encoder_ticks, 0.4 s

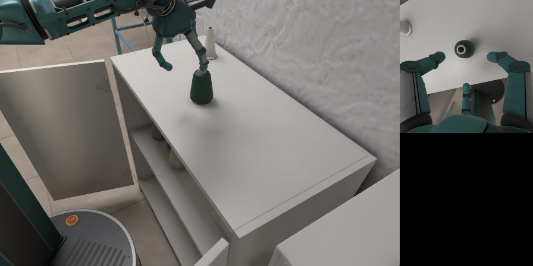R joints -44 7 94 35 -53 125, 376 363 949, 21 27 -94, -4 -96 -28, 91, tips 0 -55 153, 46 27 153, -47 27 153. Torso joints 835. Camera 570 -262 1287, -19 72 -67, 97 26 1
1550,2123,3112,2447,1443,3465,91,0,-55,153,46,27,153,-47,27,153,835

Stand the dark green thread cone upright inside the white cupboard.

1546,2178,2904,2532,1564,3339,80,0,-47,153,41,24,153,-41,24,153,835
